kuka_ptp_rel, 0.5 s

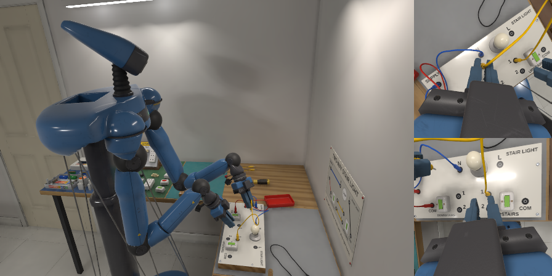R joints -23 -10 136 -11 -96 27, 432 -111 127, 54 3 -84, -11 -99 -10, 19. L joints -19 16 110 19 -98 -30, 535 -22 144, 29 -45 -85, -84 -54 0, 10. Torso joints 675. Base. Camera 332 -1032 888, 2 93 -36, 100 -4 -6

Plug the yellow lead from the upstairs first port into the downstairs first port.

R: PTP_REL {A1 19.56, A2 -1.86, A3 -0.68, A4 30.56, A5 6.53, A6 -17.71}
L: PTP_REL {A1 -2.02, A2 -3.51, A3 6.20, A4 -4.31, A5 0.06, A6 8.41}
L: GRIP(0.0)
